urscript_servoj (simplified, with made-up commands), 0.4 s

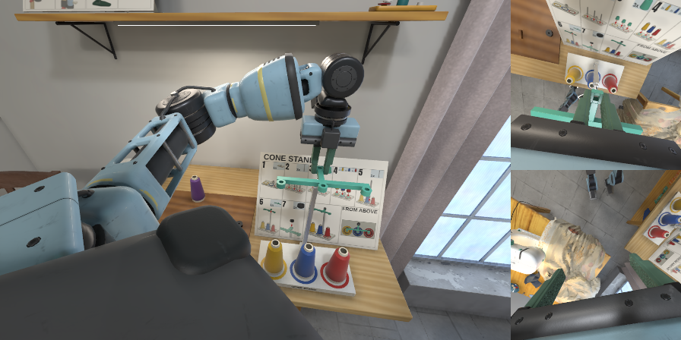R joints 127 33 -74 96 -65 115 -108, 402 -159 497, 0 0 -100, 0 100 0, 110. L joints 111 53 -80 95 96 -106 -91, 480 317 350, 0 0 -100, 71 -71 0, 17. Torso joints 494. Base. Head 53 34. Camera 98 71 637, 50 66 -56, 80 -61 0
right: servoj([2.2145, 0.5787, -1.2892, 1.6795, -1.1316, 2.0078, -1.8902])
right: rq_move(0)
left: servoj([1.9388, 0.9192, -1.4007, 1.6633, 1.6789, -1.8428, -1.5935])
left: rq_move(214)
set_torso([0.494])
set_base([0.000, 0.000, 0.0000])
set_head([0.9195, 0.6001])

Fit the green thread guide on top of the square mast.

right: servoj([2.2154, 0.5775, -1.2890, 1.6789, -1.1314, 2.0081, -1.8894])
left: servoj([1.9242, 0.9261, -1.3965, 1.6690, 1.6787, -1.8309, -1.5930])
left: rq_move(254)
set_base([0.000, 0.000, -0.0004])
